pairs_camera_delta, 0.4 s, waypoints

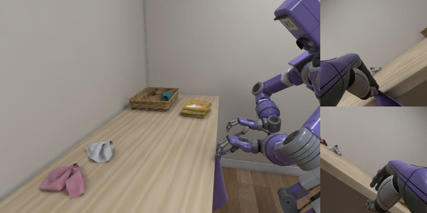R 404 148 1203, -66 63 40, -70 -72 -3, 31, tips 15 24 124, 21 70 125, 4 69 125, -12 70 122. L 274 208 979, -66 63 41, 70 72 2, 0, tips 10 -37 125, 18 -46 124, 5 -50 126, -13 -47 122. Base. Camera 1333, -3 -95 -30

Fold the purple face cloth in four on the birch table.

R: position x=-1 y=+0 z=+0 grip=+1 thumb thumb_x=+0 thumb_y=+0 thumb_z=+0 index index_x=+0 index_y=+0 index_z=+0 middle middle_x=+0 middle_y=+0 middle_z=+0 ring ring_x=+0 ring_y=+0 ring_z=+0 | L: position x=+0 y=+0 z=+0 grip=+1 thumb thumb_x=+7 thumb_y=-25 thumb_z=-10 index index_x=+2 index_y=+10 index_z=-4 middle middle_x=+0 middle_y=+9 middle_z=-5 | base forward=+0 left=+0 turn_left=+0.0
